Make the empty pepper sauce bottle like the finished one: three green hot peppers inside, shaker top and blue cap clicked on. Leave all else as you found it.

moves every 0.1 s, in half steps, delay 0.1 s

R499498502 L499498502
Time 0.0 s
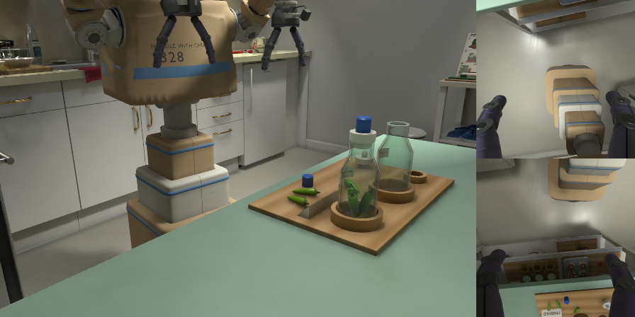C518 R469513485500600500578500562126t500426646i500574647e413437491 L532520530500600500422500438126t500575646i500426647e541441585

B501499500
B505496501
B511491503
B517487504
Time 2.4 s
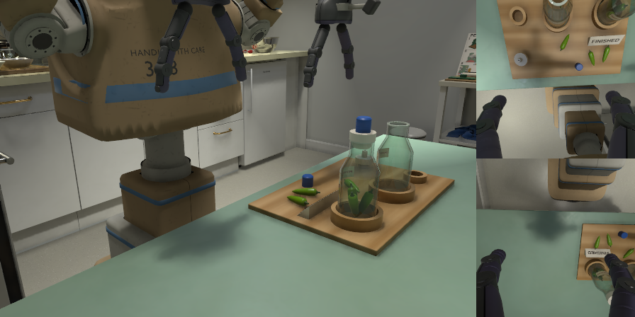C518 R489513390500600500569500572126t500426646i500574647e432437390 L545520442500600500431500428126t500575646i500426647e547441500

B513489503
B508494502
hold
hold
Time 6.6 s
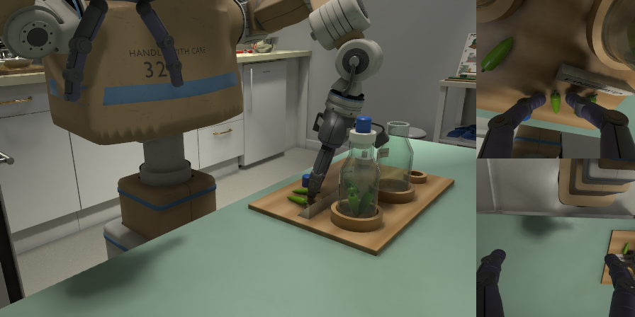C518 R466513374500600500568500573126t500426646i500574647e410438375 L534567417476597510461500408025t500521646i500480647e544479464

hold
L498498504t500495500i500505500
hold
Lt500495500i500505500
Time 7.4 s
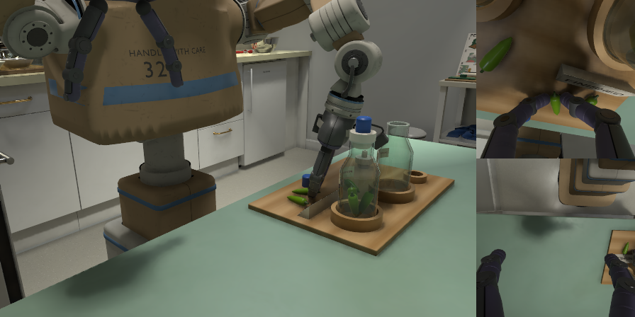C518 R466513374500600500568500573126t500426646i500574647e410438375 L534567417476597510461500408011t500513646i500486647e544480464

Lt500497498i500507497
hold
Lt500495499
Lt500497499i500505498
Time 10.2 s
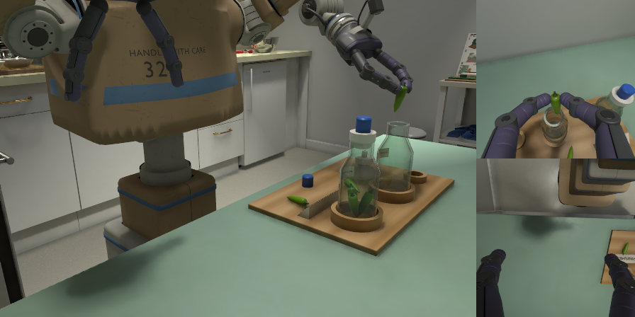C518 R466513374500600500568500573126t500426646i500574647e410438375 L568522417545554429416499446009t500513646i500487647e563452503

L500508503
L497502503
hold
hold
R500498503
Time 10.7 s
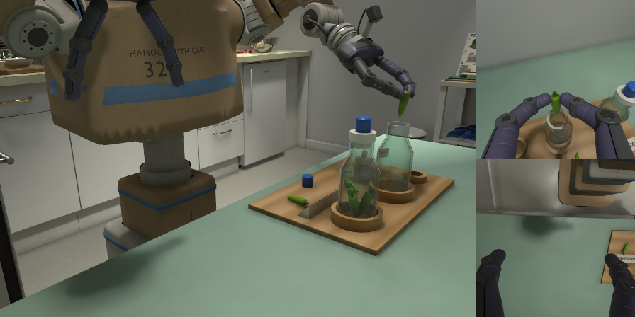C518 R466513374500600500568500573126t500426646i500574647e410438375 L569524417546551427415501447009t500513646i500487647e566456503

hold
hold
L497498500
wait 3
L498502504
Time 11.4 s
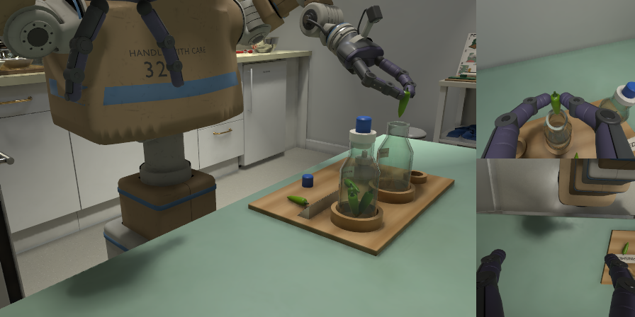C518 R466513374500600500568500573126t500426646i500574647e410438375 L569524417546551427415501447009t500513646i500487647e565456503

L497508505
L495522507
L495532507
L495536507e505522485
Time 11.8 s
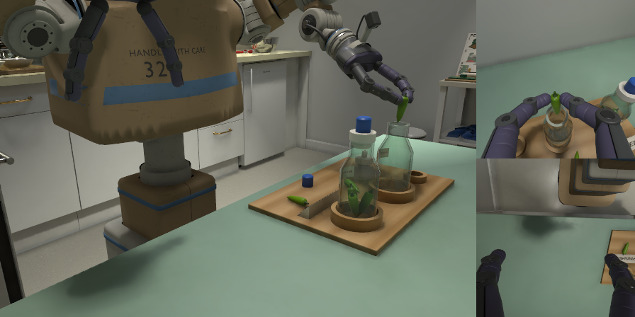C518 R466513374500600500568500573126t500426646i500574647e410438375 L568527417546551427415501447009t500513646i500487647e566457502

L494530505
L494520505
L495508504
hold
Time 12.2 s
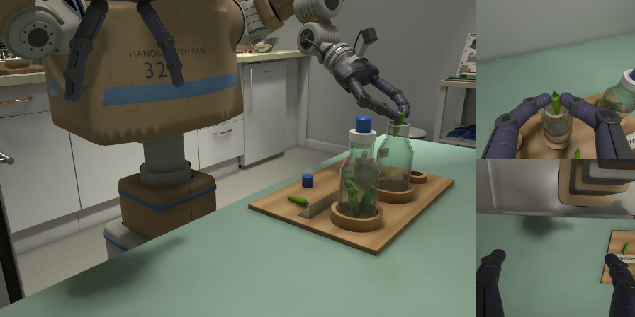C518 R466513374500600500568500573126t500426646i500574647e410438375 L568533418546551427415501447009t500513646i500487647e567460499

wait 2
Lt500499500i500503499
L500498503t500499500i500501500
Lt500502500i500498500
Lt500504500i500495500
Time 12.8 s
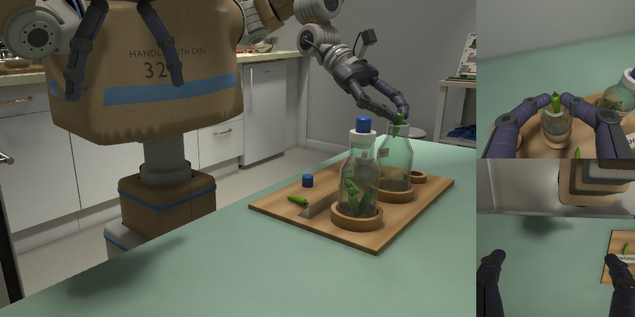C518 R466513374500600500568500573126t500426646i500574647e410438375 L568533418546551427415501447010t500514646i500487647e567461499

Lt500509500i500491500
hold
Li500495500
Lt500501500
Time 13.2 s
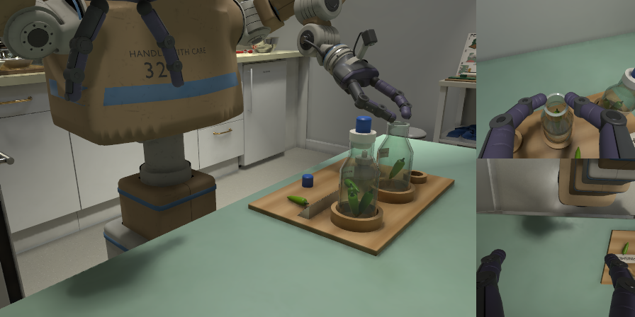C518 R466513374500600500568500573126t500426646i500574647e410438375 L568534418546551427415501447025t500521646i500479647e567461499

L495490504
L491482508504504502500
L477482523512508505500
L460494543522512510500
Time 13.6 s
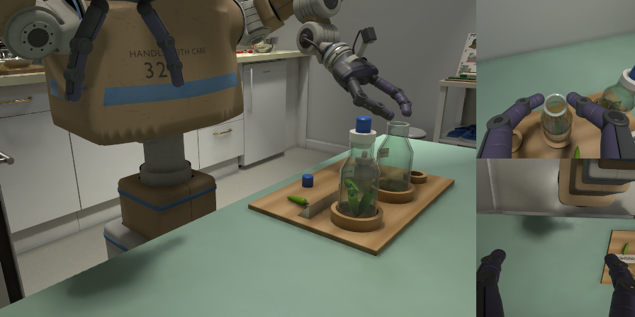C518 R466513374500600500568500573126t500426646i500574647e410438375 L567532419545551427414501448028t500522646i500478647e567460500

L445516553527516513500
L444540552532518515500
L452562539532518515500
L463578527533518516500e515532490
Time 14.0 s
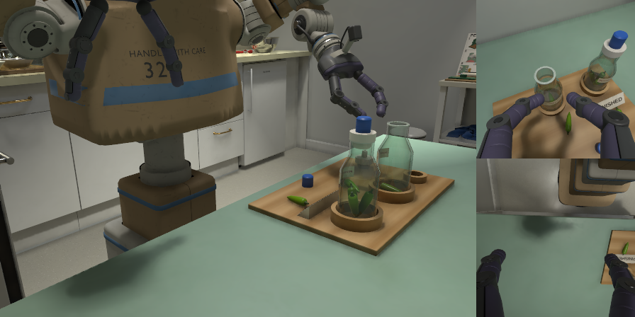C518 R466513374500600500568500573126t500426646i500574647e410438375 L558536428533567433409502458028t500522646i500478647e566456505

L476582513532516515500
L487576501527516513500
L493560495521512511500
L499534496512508505500
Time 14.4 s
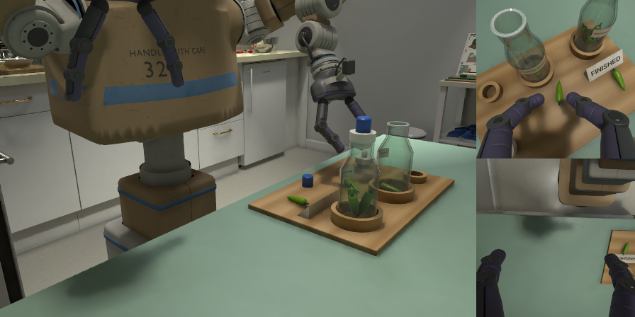C518 R466513374500600500568500573126t500426646i500574647e410438375 L552553431518583447405501469028t500522646i500478647e569463502

L499514498505504503500
hold
hold
hold
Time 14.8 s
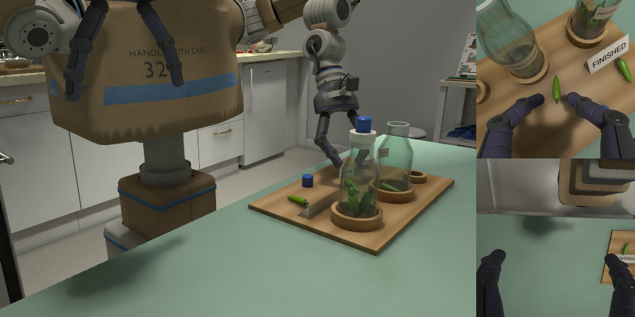C518 R466513374500600500568500573126t500426646i500574647e410438375 L552558430514586451404500473028t500522646i500478647e570467501

L500504500
L500512497
L498524494502498499500
L498532491
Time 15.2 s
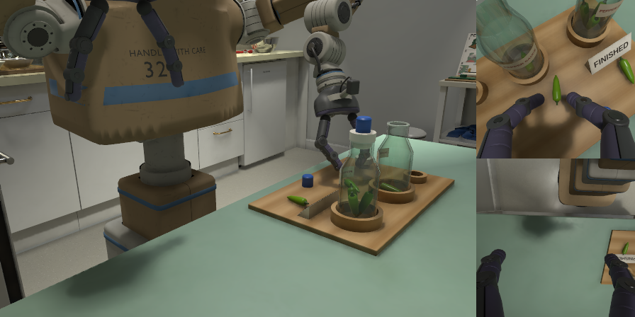C518 R466513374500600500568500573126t500426646i500574647e410438375 L552560430514586451404500472028t500522646i500478647e571468500

L501534492
L500530494
L502520496500500500500
L500510500
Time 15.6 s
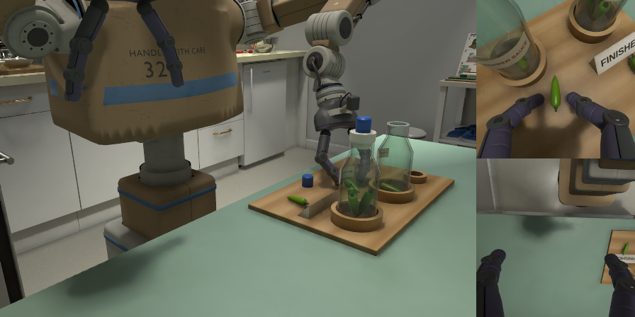C518 R466513374500600500568500573126t500426646i500574647e410438375 L552567428514587452404500472028t500522646i500478647e571473496

hold
Li500501500
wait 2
Lt500495500i500506500
hold
Lt500494500i500506500
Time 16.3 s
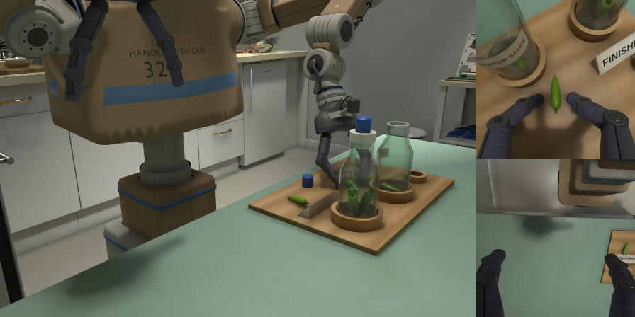C518 R466513374500600500568500573126t500426646i500574647e410438375 L552568428514587452404500472027t500522646i500478647e571474496

Lt500494500i500506500
Lt500494500i500506500
Lt500494500i500506500
Lt500494500i500506500
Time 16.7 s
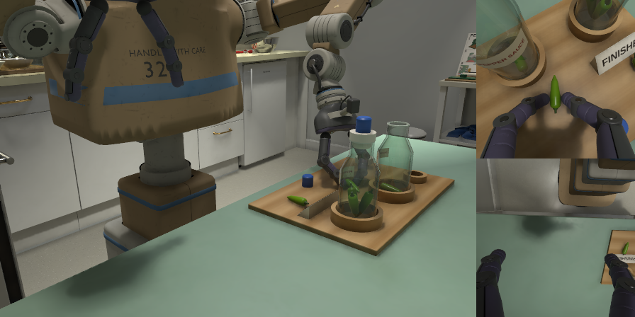C518 R466513374500600500568500573126t500426646i500574647e410438375 L552567428514587452404500472013t500515646i500485647e571474496

Lt500497498i500505498
Lt500495497i500508496
hold
Lt500493498i500509497
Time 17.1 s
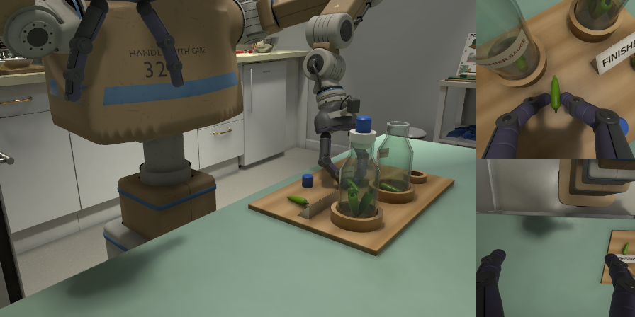C518 R466513374500600500568500573126t500426646i500574647e410438375 L552568428514587452404500472010t500514646i500487647e571474496

hold
L500496503501498502500
L500492503501494504500
L497482503504488510500t500495498i500508497
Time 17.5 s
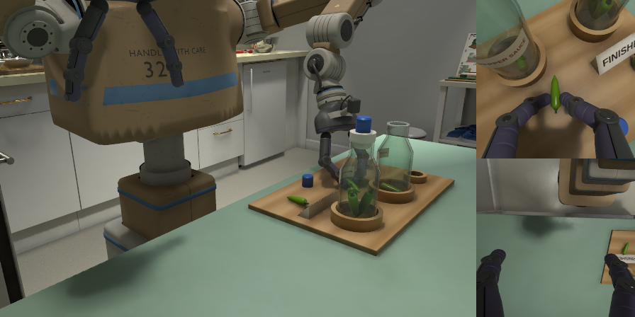C518 R466513374500600500568500573126t500426646i500574647e410438375 L552567428514587453404500471009t500513646i500487647e571474496

L496470501506482516500i500507497
L495462497508476522500
L493460492510474523500e489474496
L494460490511472525500e488474495
